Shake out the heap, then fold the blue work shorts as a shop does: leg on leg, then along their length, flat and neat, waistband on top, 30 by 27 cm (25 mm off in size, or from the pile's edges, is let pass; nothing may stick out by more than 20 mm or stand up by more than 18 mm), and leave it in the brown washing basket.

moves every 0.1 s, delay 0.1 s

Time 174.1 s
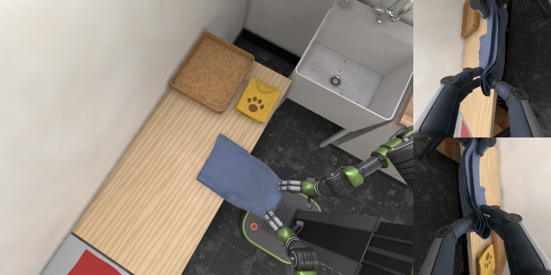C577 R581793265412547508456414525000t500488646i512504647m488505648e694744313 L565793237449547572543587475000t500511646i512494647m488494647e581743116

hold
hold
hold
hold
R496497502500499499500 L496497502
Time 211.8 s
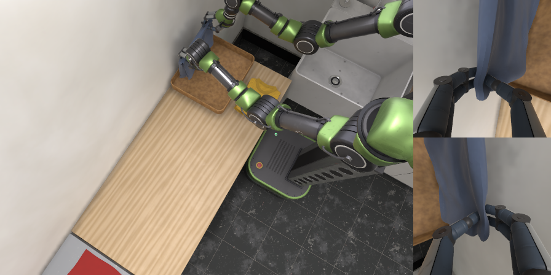C577 R497780456428568517440428535004t500490643i512511645m488511644e602737411 L472780413449568553560572465004t500509642i512489645m488488645e553733330

R499512500499501498500 L498512500
R501517499 L501517498499500498500
R503519498499500498500 L502519497
R503519498 L503520497499500499500
R504519498 L504519497499500499500
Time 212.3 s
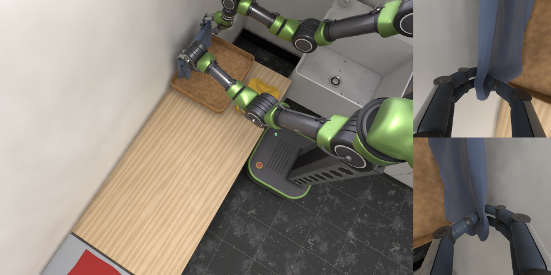C577 R496786456430570516438430536004t500490643i512511645m488511644e601736411 L471786413451569553561571465004t500509642i512489645m488488645e552732330

R504517497500500499500 L504517497
R504514497 L504514497
R504511497 L504511497500500499500
Lt500479489
hold
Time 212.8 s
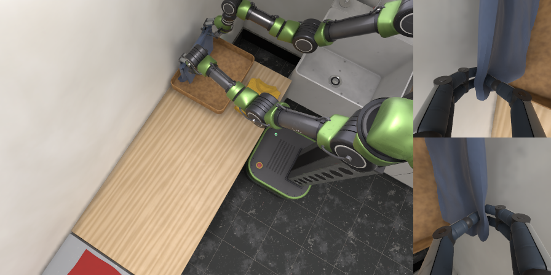C577 R497792455431570516438430536004t500490643i512511645m488511644e602737411 L473793412451570552562570464004t500509642i512489645m488488645e552732330

R502500499
hold
hold
hold
hold
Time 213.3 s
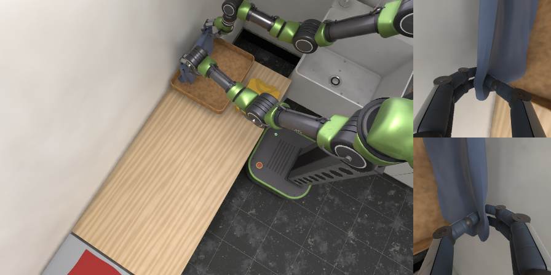C577 R498793455431570516438430536004t500490643i512511645m488511644e602737411 L473793412452570552562569464003t500509642i512488645m488488645e552732330

hold
hold
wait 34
R501502499 L501502498
R502505499499500500500 L502505498
R504509498 L503508497
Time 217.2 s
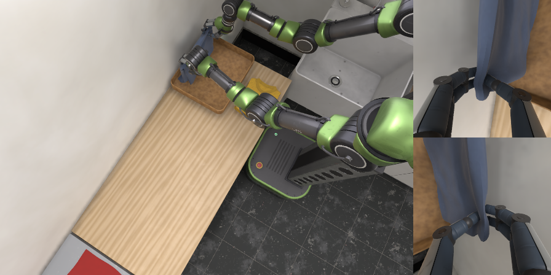C577 R498793455431570516438430536004t500490643i512511645m488511644e602737411 L473793412452570552562569464003t500509642i512488645m488488645e552732330

R506510497 L505510495
R509510495500500499500 L508510494499500500500
R511509493500500499500 L511509492
R514507492499500498500 L514507491499500499500i500520491
R516506490 L516506489
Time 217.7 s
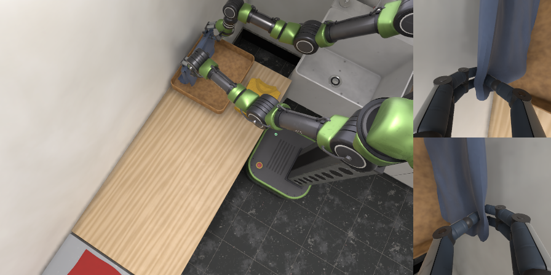C577 R500798454431571516437431536004t500490643i512511645m488511644e604739410 L475798411452571551562569464003t500509642i512488645m488488645e554735329

R517505490 L517504489499500498500
R517504490499500499500 L517505489m500520490
R517504490 L516504489
R517504490499500498500 L516505489499500499500
R517506490 L515505490499500498500
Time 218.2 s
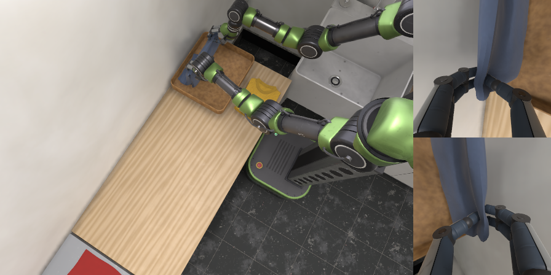C577 R506800450432572515436433537004t500490643i512511645m488511644e609743407 L481800407453572551564568463003t500509642i512489645m488488645e559740325

R515506491499500498500 L515506490
R514507491499500498500 L514507491499500498500
R513507492499500498500 L513508491499500498500
R511507493499500498500 L510507493499500498500
R509506495499500498500 L508507494
